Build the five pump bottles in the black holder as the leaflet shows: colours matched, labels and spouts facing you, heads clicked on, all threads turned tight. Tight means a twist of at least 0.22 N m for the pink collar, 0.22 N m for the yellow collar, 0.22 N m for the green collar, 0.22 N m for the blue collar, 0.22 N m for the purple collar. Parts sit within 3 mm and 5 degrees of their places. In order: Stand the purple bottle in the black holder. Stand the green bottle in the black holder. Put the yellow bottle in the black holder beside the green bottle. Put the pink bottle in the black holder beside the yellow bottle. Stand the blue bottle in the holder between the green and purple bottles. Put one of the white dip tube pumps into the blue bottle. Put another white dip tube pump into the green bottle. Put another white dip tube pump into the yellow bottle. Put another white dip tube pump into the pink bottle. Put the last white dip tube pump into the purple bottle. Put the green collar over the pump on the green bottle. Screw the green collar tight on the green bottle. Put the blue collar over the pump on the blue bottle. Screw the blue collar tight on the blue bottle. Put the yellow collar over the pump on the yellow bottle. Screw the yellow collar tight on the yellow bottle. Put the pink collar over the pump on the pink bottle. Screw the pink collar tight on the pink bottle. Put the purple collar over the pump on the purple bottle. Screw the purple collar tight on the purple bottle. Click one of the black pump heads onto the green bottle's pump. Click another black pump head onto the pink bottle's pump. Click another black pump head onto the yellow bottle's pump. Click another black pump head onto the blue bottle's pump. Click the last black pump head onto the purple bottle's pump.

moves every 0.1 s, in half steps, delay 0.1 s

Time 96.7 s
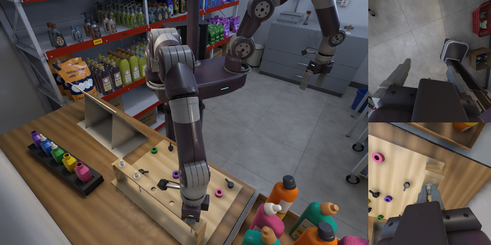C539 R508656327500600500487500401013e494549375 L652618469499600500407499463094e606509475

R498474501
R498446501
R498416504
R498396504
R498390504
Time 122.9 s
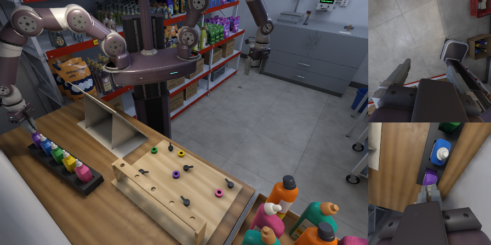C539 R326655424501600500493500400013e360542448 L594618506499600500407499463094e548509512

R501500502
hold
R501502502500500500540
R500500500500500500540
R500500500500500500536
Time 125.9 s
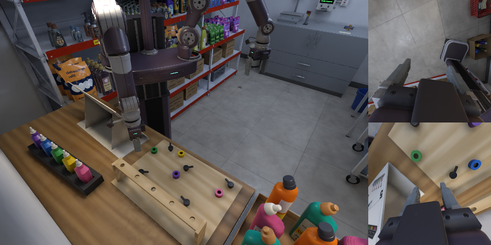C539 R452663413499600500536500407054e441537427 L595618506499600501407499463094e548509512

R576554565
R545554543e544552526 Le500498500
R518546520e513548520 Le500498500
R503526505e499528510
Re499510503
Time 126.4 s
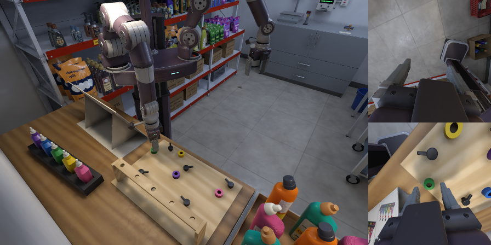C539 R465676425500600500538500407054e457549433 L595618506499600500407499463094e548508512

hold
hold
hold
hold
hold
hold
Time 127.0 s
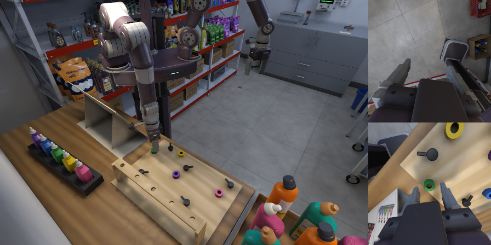C539 R465677425500600500538500407054e457550433 L595618506499600500407499463094e549509512

hold
hold
R496500501
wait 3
R494516502500498500500e497518502 Le500498500
R492534503e495536503 Le500496500
R492540503e495542503 Le502496499
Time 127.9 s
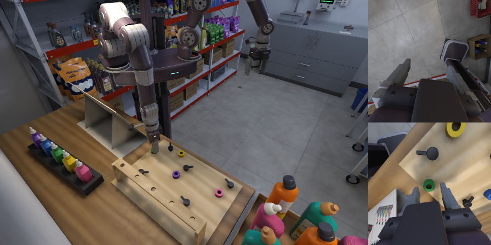C539 R465679425500600500539500408054e457552433 L595618506499600500407499463094e549508512

R496534501e496536505 Le502496499
R496520501e497522502
Re500506500
hold
hold
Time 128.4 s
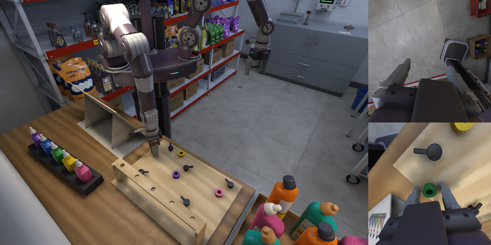C539 R464685425500600500539500408054e456559433 L595618506499600500407499463094e549508512

hold
R498498501500500500460
R498498501500500500460
R497500502500500500460
R497500502500500500467
hold
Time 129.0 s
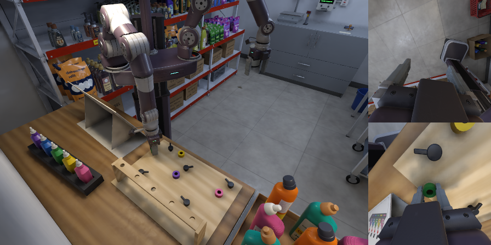C539 R464685425500600500539500408033e456559433 L595618506499600500407499463094e549508512

hold
R497486499
R494464499
R481448489500498500500
R457440471500496500500
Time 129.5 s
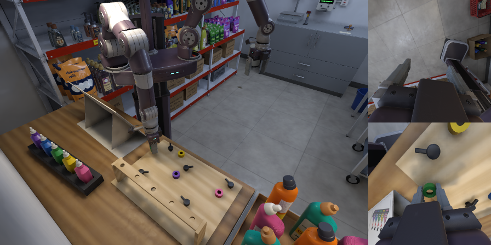C539 R464681424500600500539500408033e455556434 L595618506499600500407499463094e549508512

R431442452500496500500
R410448439500496500500
R397452434501496502500
R389452436501496502500
R384452447499494503500e412468493
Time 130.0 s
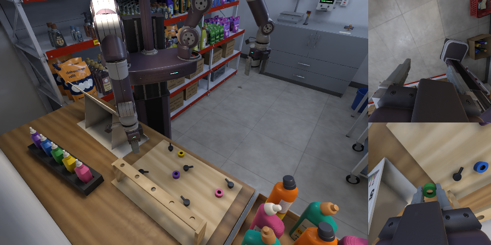C539 R443667410501600500542500409033e438543429 L595618506499600500407499463094e549508512

R379450462499490503500e415464505
R375446477499488503500e416464514
R374446487499488503500e452478507 Le496504501
R374448494501488502500e424464523
R372446498500488500500e425466528
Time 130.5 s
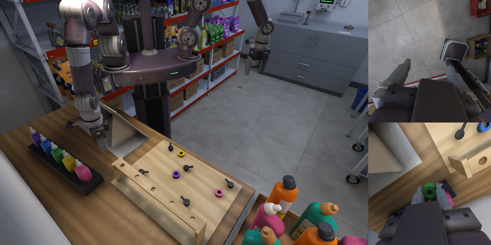C539 R412653401500600500550500414033e415533430 L594618506499600500407499463094e549508512

R371448500500488500500e429472527
R372452502501486502500e438480526
R372454502502486503500
R375456503499486503500
R385468503499488503500
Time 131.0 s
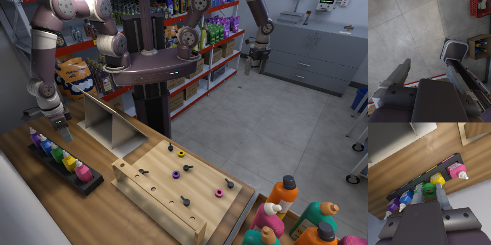C539 R379640401501600500560499420033e397527437 L594618506499600500407499463094e549508512

R402484504501490502500
R433504503501492502500
R465526501
R488528500499498503500
R498516501
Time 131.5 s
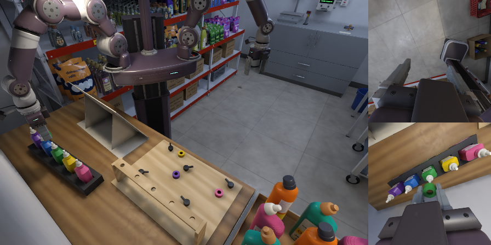C539 R361641401501600500566500425033e386530438 L594618506499600500407499463094e549508512

hold
hold
hold
hold
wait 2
R501498502
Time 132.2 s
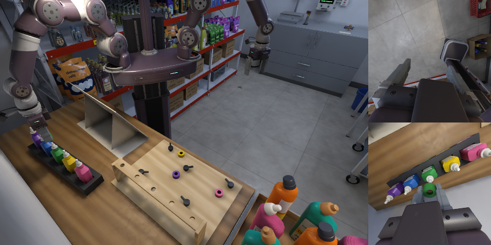C539 R361642401500600500566500425033e386531438 L594618506499600500407499463094e549508512

hold
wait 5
R501516502
R504536502
R504552502
R501556502
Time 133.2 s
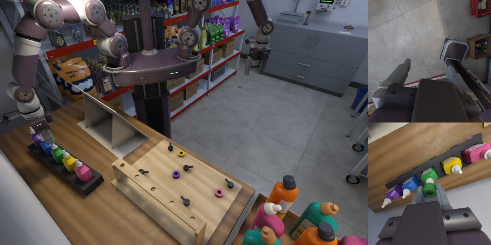C539 R362647401500600500566500425033e385533437 L594618506499600500407499463094e549508512

R501546502
R501532502
R501520502
R499514503500506500500
R499514503500544500500
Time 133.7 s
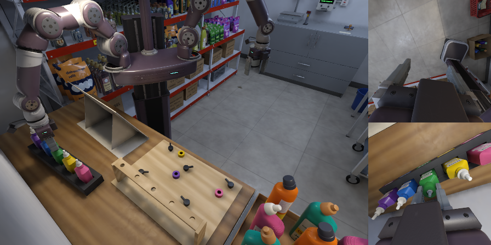C539 R362656401500600500566500424033e383540433 L595618506499600500407499463094e549508512

R498514501499588498500
R501514502499610498500
R502512503501614497500
R504510502502614499500
R503508501500614500500
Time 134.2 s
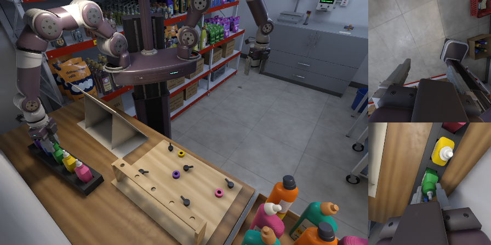C539 R362657401500600500489500401033e382541433 L594618506499600500407499463094e549508512

R504504502500614500500
R502504503502614499500
R501506502502614499500
R503506501500614500500
R503506501500614500500
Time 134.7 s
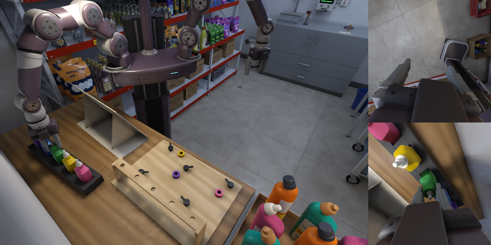C539 R362657401499600500409499459033e382541433 L594618506499600500407499463094e549508512

R503506501499612498500
R502506499499612498500
R502506499499614498500
R502506499499614498500
R501506497500614500500
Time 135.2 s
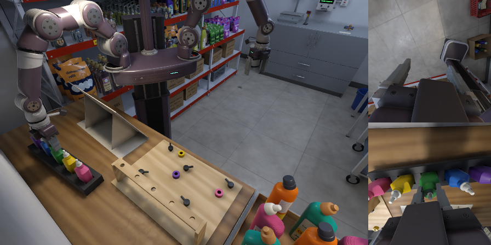C539 R362657402499600500418499557033e383541433 L595618506499600500407499463094e549508512

R499506498500614500500
R499506498498614501500
R499508498498614501500
R499508498500612500500
R497508499500614500500
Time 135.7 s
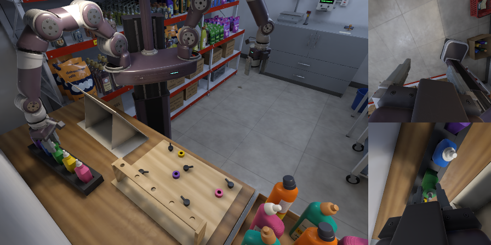C539 R362657401500600501507499600033e383541432 L595618506499600500407499463094e549508512

R497508499498614501500
R497506499499614503500
R498506501501612502500
R498506501501612502500
R498506501500614500500
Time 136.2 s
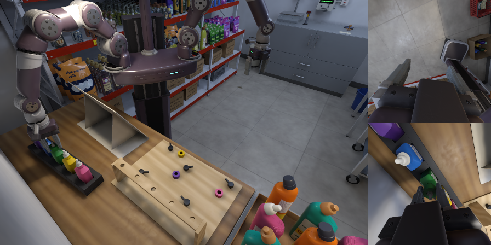C539 R362657401500600500589499545033e382542432 L595618506499600500407499463094e549508512

R498506501500614500500e503508505 Le500498500
R498506501501606502500
R498506501501568502500
hold
hold
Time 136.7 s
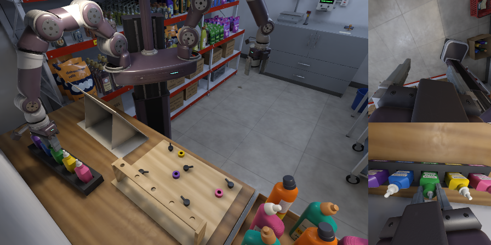C539 R362657401500600499594500466033e382542433 L595618506499600500407499463094e549508512

R499506503502502499500
hold
hold
R499504503503454501512
R499502503503406501500
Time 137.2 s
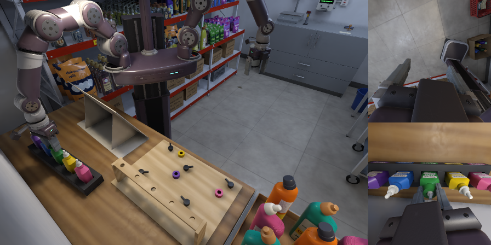C539 R362657401500600499595499468033e382542433 L595618506499600500407499463094e549508512

R498498501500388500500
R499492503499388498500
R499494503500388500500
R501496502500388500500
R501498502499388498500
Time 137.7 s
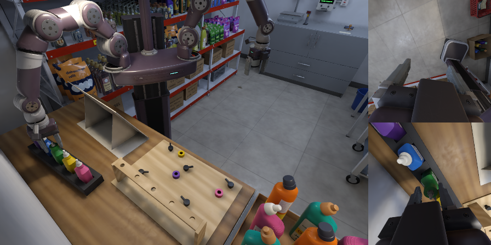C539 R362657401500600500577500564045e383542433 L594618506499600500407499463094e549508512

R499500503499388498500
R498500501500388500500
R500500500500388500500
R501498502500388500500
R499498503500388500500
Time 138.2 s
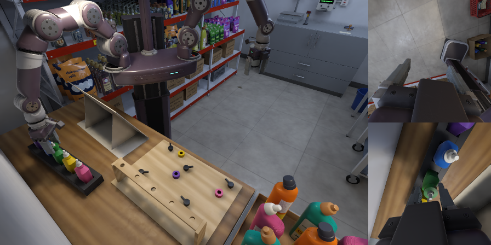C539 R362657401500600500485500599045e383541433 L594618506499600500407499463094e549508512

R499498503500386500500
R499500503500386500500
R500500500500388500500
R500500500502388499500
R500498500502388499500
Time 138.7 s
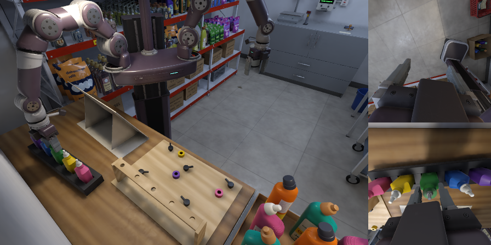C539 R362657401499600500407500537045e383541433 L594618506499600500407499463094e549508512

R499498503500388500500
R499498503499388498500
R499498503499388498500
R500498500500388500500
R500500500498388501500
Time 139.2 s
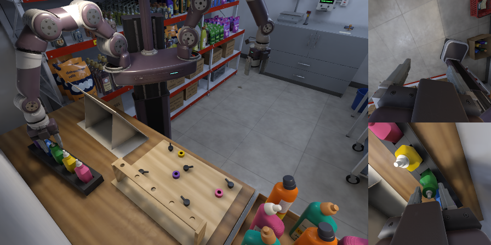C539 R362657401500600500421500439045e382541433 L594618506499600500407499463094e549508512

R501500502500388500500
R499498503500388500500
R500498500499388498500
R500498500499388498500
R499498503500388500500e503504505 Le500498500
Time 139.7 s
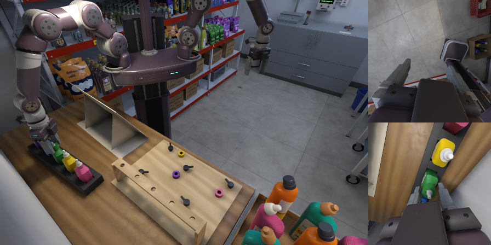C539 R362657401501600500512500401045e382541433 L594618506499600500407499463094e549508512

R499498503500394500500
R501500502500432500500
hold
hold
R498498501
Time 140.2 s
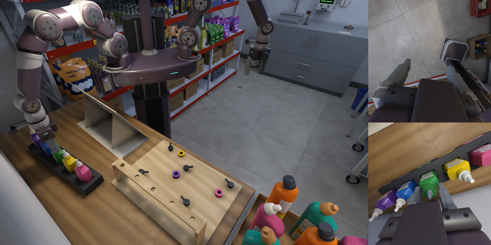C539 R362657401500600500567500426045e383542433 L594618506499600500407499463094e549508512

R498498501499508498482
R499498503498546501500
R499498503498588501500
R501498502500608500500
R500498500500612500500
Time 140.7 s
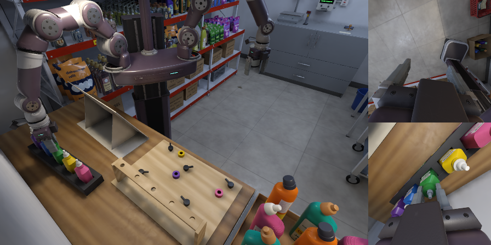C539 R362657401500600499530499405032e383541433 L594618506499600500407499463094e549508512

R500500500500612500492
R500500500500614500500
R500500500500614500500
R500500500500612500500
R500500500500612500500
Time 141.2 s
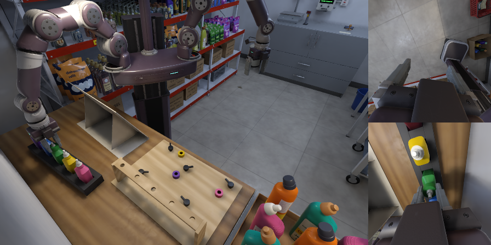C539 R362657401500600500433500426032e382541433 L594618506499600500407499463094e549508512

R500500500498612501500
R500500500498612501500
R499500498498612501500
R499500498500614500500
R498500501500614500500
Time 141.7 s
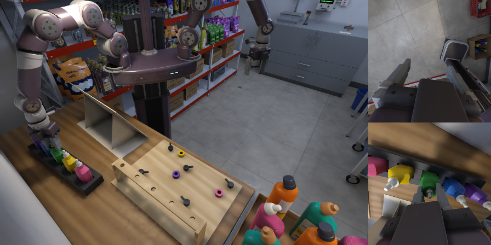C539 R362657401500600500402500519032e382541433 L594618506499600500407499463094e549508512

R498500501498612501500
R498500501498612501500
R500500500501612502500
R500500500501612502500
R500500500498612501500
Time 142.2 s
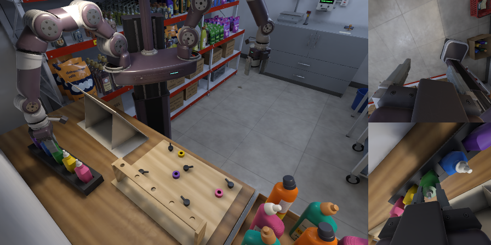C539 R362657401500600501467499594032e382542432 L594618506499600500407499463094e549508512

R498500501498612501500
R498500501498612501500
R498500501498614501500
R500500500498614501500
R500500500500612500500
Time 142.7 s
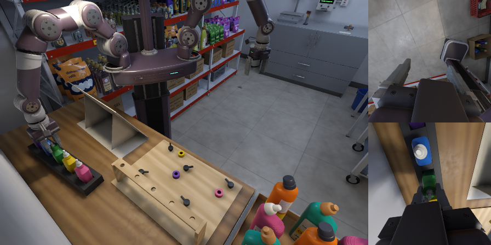C539 R362658401500600501564499577032e382542432 L594618506499600500407499463094e549508512

R500500500500612500500
R500500500498612501500
R500500500499612503500
R500500500499606503500
R500498500498568501500
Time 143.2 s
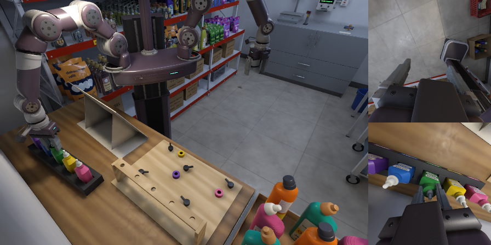C539 R362658401501600501599500485032e382542432 L594618506499600500407499463094e549508512

R498498501
hold
R498498501500500500500
hold
hold
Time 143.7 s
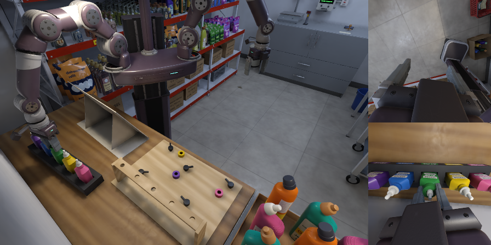C539 R362658401501600500594499465032e382542432 L594618506499600500407499463094e549508512

R500498500498454501513
R500498500498410501500
R501500502500392500500
R501500502500390500500
R499498503499388498500
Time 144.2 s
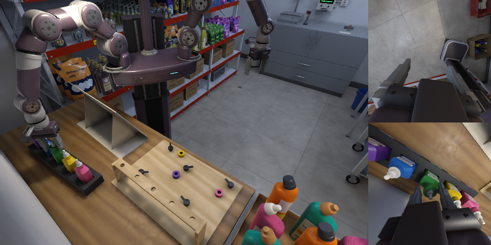C539 R362658401500600500597500526045e382542432 L594618506499600500407499463094e549508512

R499498503499390498500
R498498501500390500500
R500498500500390500500
R501498502499390498500
R501500502499390498500
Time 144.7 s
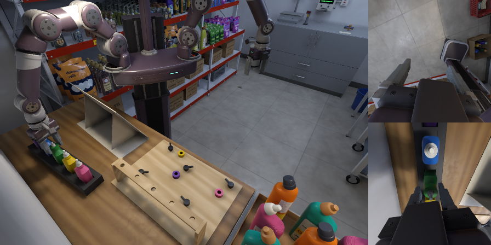C539 R362658401500600500528500596045e382541432 L594618506499600500407499463094e549508512

R498500501500390500500
R498498501500390500500
R499498503500390500500
R501498502500390500500
R501498502500390500500
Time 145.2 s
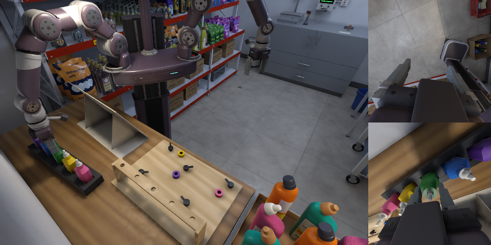C539 R362658401500600500433500574045e382541432 L594618506499600500407499463094e549508512

R498498501500396500500
R498500501500434500500
hold
hold
R501498502500500500500
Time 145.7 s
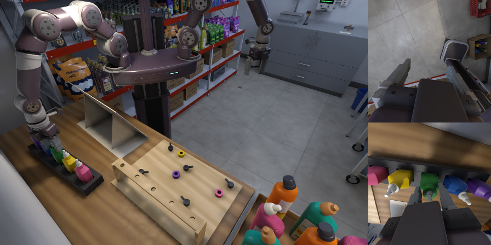C539 R362658401499600500403499524045e382541432 L594618506499600500407499463094e549508512

hold
hold
R499498503500544500482
R499500503500590500500
R499500503500608500500
R501500502500608500500
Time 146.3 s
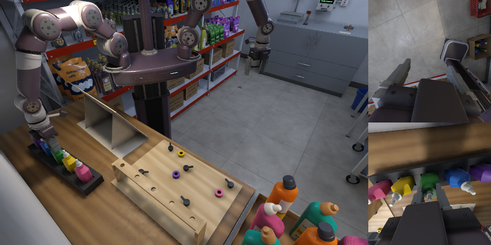C539 R362658401500600500421500561032e382541432 L594618506499600500407499463094e549508512

R501500502500608500500
R500500500500608500492
R500500500500608500500
R500500500500608500500
R501500502498608501500
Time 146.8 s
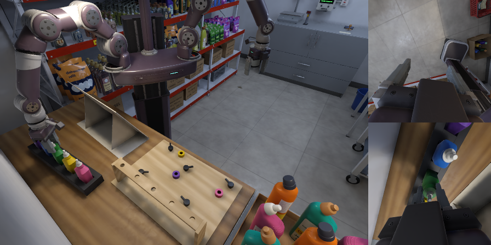C539 R362658401500600501508499600032e382541432 L594618506499600500407499463094e549508512

R500500500498608501500
R500500500500608500500
R500500500500608500500
R500500500498608501500
R500500500498602501500
